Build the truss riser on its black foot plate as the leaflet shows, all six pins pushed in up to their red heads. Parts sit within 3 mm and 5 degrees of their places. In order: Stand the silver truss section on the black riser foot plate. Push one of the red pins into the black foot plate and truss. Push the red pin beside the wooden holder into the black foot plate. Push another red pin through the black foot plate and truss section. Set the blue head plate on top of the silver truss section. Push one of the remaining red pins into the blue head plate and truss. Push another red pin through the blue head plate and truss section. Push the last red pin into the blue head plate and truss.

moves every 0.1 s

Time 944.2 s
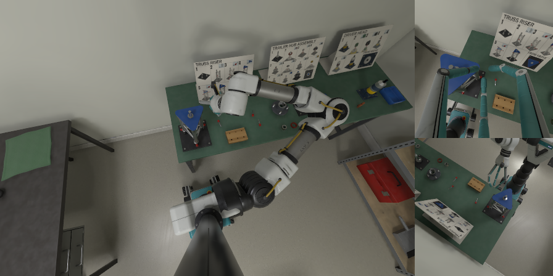C569 R500671363473580554596528506028t500480699i518510700m482510699e606626320

R531539538482530505500
R523553531479530506500
R517564524477531506500e496520510
R511573518476531505500e491519514
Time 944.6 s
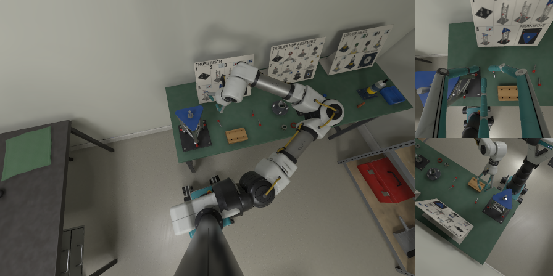C569 R510686374484589542589531468028t500479699i518510700m482510699e606632322

R508578514476532503500e485518518
R506581512476532501500
R505582511477532499500
R505580510478531498500
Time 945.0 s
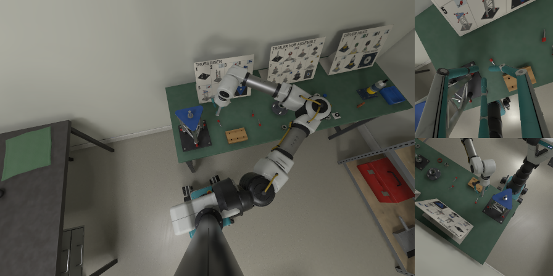C569 R513713377493598520571519432028t500479699i518510700m482510699e600638329

R504576509481528497500
R504570508484525496500e476524519
R503564506488520496500
R502554504491515496500
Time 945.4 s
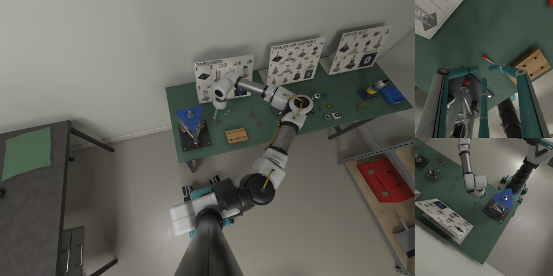C569 R515736379500600501548501412028t500479699i518510700m482510699e591646335

R501544502494511497500
R501530501
R500518500
R500508499500501500500
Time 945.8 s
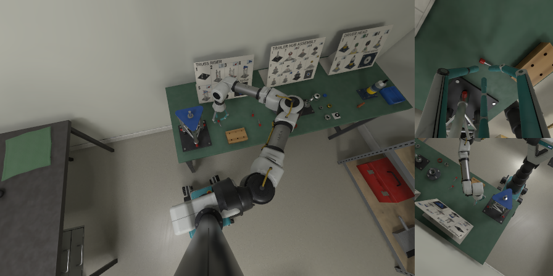C569 R516749379502600495539495408028t500479699i518510700m482510699e587651338

hold
hold
R499499499
hold
R499499499
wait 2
R501503500
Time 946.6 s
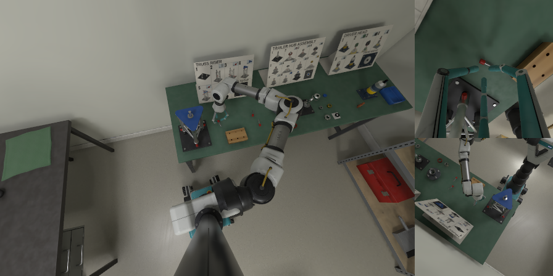C569 R515750379502600495539495408028t500479699i518510700m482510699e587652338

R502509502500499500500
R504518504500498500500
R505525506500497500500
R504526505
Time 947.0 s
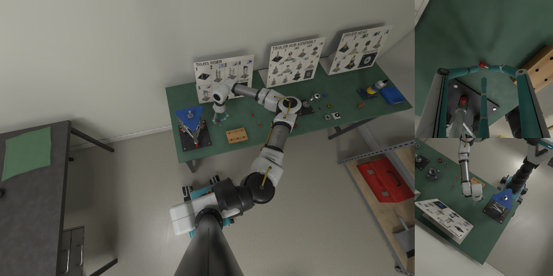C569 R517754381502600495541495409028t500479699i518510700m482510699e586654339

R503524503
R501517501
R500512499
hold
